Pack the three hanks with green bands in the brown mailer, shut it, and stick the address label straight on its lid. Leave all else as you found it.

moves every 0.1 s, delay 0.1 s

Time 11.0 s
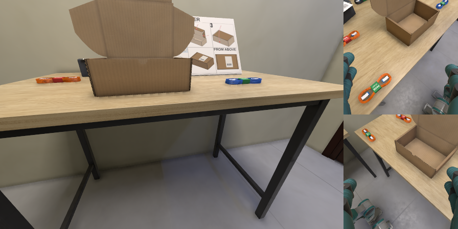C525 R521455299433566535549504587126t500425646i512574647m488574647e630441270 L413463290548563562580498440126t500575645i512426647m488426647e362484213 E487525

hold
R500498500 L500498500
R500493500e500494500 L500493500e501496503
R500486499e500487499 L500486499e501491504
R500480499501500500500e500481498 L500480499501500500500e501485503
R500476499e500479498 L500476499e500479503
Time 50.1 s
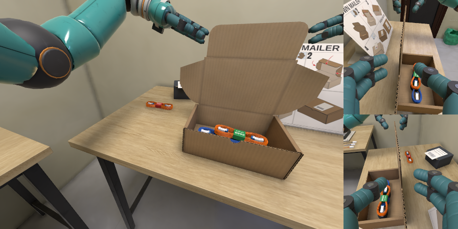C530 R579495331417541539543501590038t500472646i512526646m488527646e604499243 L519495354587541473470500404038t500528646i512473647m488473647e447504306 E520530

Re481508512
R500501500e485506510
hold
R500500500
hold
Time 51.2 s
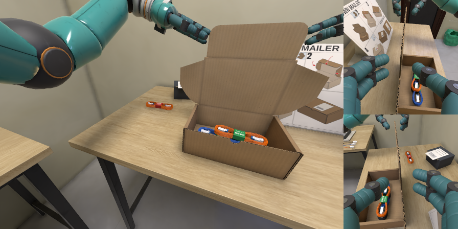C530 R577496332417541538542501591032t500475645i512524646m488524646e596503249 L522495353587540473470500404031t500524646i512476647m488476647e448504306 E520530

R484501508t500505500i500496500m500495500 L517500495t500495500i500505500m500506500
R484500506t500505500i500496500 L516500494t500495500i500505500m500506500
R486500505t500505500i500496500m500495500 L513500495t500495500i500505500m500506500
R489500504t500505500i500496500m500495500 L511500496t500495500i500505500m500506500
R493500502t500505500i500496500 Lt500495500i500505500m500506500
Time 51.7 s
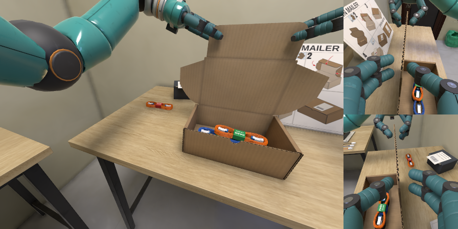C530 R569497336417541538541500591020t500482645i512519646m488518646e592504251 L530495351588540474471500404016t500516646i512483647m488484647e453504305 E520530

Rt500505500i500496500m500495500 L502500499t500495500i500505500m500506500
Rt500505500i500496500m500495500 Lt500495500i500505500m500506500
Rt500505500i500496500m500495500 Lt500494500i500505500m500506500
Rt500505500i500496500m500495500 Lt500494500i500505500m500505500
R500500500501500499500t500505500i500496500m500495500 L500501500502500499500t500500499i500506500m500501500
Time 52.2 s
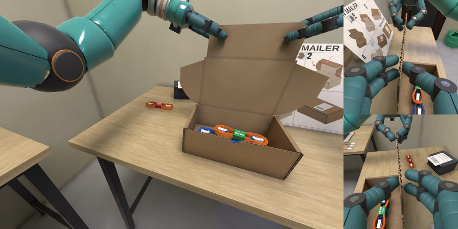C530 R567497336417541538541500591006t500489645i512513646m488511647e591504251 L532495350588540474471500404002t500510646i512490647m488492647e454504305 E520530

R499501497508500497500t500500499i500496500m500495500 L499502497509500497500t500495497i500503498m500506497
R498502493516500494500t500499500i500496500m500499500 L498503493516500494500t500487493i500509495m500512494
R497504490521500492500i500495500 L497504489521500492500t500480489i500514492m500516492
R496505489523500492500t500505498i500498499m500497498 L496506489523500492500t500478488i500516492m500516492
R496507489524500492500t500513494i500492496m500490496 L496509489524501491500i500517492
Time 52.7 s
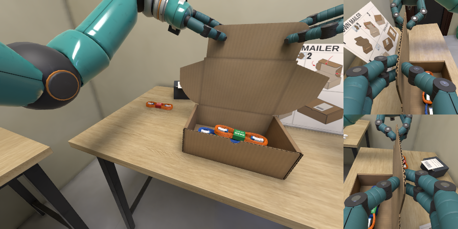C530 R566497334420539546540478589002t500490646i512510647m488508647e591511247 L531495348591538482472522407000t500508645i512491646m488494646e451512301 E520530

R496509489525500491500t500520490i500485492m500485493 L496511489525501491500t500480490e494530477
R496511489526500491500t500519489i500482491m500484492 L496514489525500491500
R497514489527500490500t500518490i500481491 L496517490527500491500t500481490i500519491
R497516490527500489500t500517491m500483492 L497519492528500490500
R498517491528499489500t500516491 L498520493528500490500
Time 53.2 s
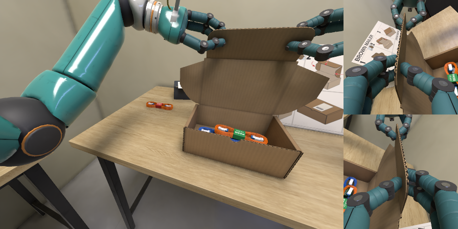C530 R564500328426525562533433566000t500495644i512510646m488508646e586527234 L529498341597525497481567428000t500506645i512491646m488493647e447527289 E520530

R499518492528499490500i500484492m500480491 L499519494529500490500i500516492m500519491
R499518494528500490500e477520482 L499519495529500489500
R500519496528500490500e477516486 L500519497528500489500
R501520498527500490500i500486493m500479490e480512490 L501519499527500490500
R502520501525500491500 L502518501526500490500i500514494m500521490
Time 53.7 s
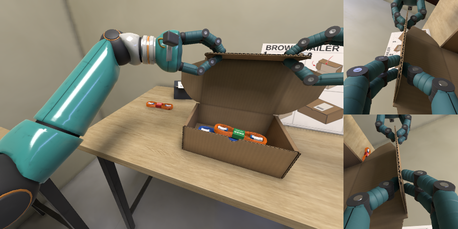C530 R563507324429504570515403521000t500494644i512507646m488509647e575538223 L527507338600504506498596473000t500506645i512493646m488491647e445538273 E520530

R503520502524500491500 L503517503525500491500
R503519503522500492500 L503515504523500491500
R503518504519500493500 L503513505520500492500
R503516504516499493500i500487494m500477489 L503511505518500493500
R503514504513499494500 L503509504515500495500
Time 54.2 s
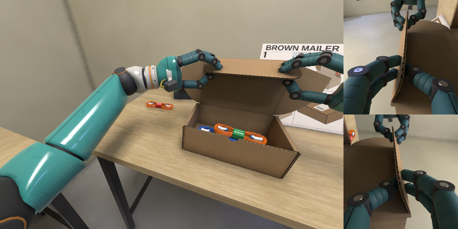C530 R563514325428484568499403476000t500494644i512507646m488511647e568541223 L527514339599484503515597518000t500507645i512494646m488490647e448541268 E520530

R503511503507500497500 L503505503508500497500
Rt500516491i500487493m500475488
Li500511494m500522489
hold
Rt500512494i500490495m500480491 L501500500498500501500t500485492i500509496m500517492
R501502499493499502500t500504499i500497499m500493498 L501496499494500503500t500495498i500503499m500506498
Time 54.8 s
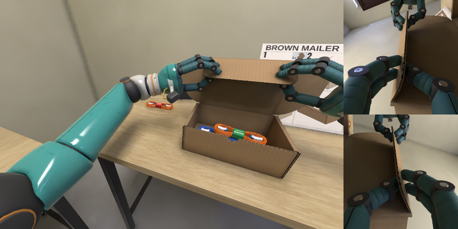C530 R563516326427478565494408462000t500495644i512507646m488511647e568540225 L528516340598478501520593532000t500507645i512494645m488490647e450540269 E520530

R501497497486499505500t500499500i500501500m500501500 L501491498488500505500t500501500i500499500m500499500
R500492496478499507500t500498500i500502500m500502500 L500487496480500508500t500502500i500498500m500498500
R499488496473499509500t500496499i500502499m500503499 L499485496474500510500t500503500i500497500m500497500e492499502
R499485497471500511500t500495500i500503499m500503499 L499484497471500511500t500504500i500496500m500496500
R500485499470500511500t500486501i500511499m500510499 L500483499471500511500t500513499i500486500m500489499
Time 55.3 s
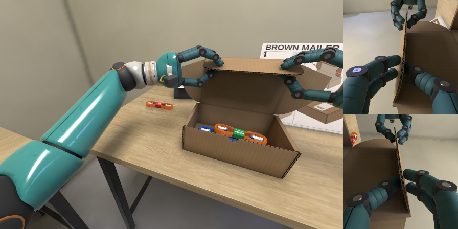C530 R563512324428490569503401489003t500493644i512511647m488515648e571540222 L527511338599490505510599505002t500510646i512492646m488488647e446540269 E520530

R500485501471500511500t500482501i500519499m500513499e518490508 L500485501472500510500t500517500i500482500m500485499
R502485502474500510500t500484501i500520499m500510500e517488512 L499486503474500510500
R508490500482500507500i500510500e516489509 L493490505481500507500i500491501
R516495496489499504500i500501501m500502500e516491504 L485495508488500504500m500497500
R525496493490500504500 L477497511490500503500
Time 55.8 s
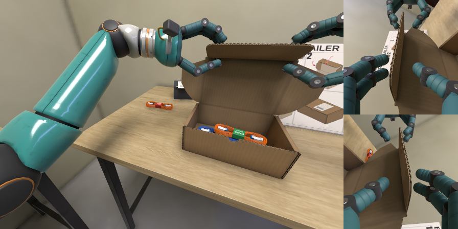C530 R564505324429510570520408533036t500474646i512529646m488526647e580535225 L527504339599510505493592462034t500526646i512475646m488475647e443536278 E520530

R531494492488500505500i500497501 L472495514489500504500
R533494492482501507500i500498500 L470493518483500506500
R534495493477503509500 L471495521477499509500
R534499499474504509500 L477498527474498511500
R534506506472505510500 L483504532472497511500
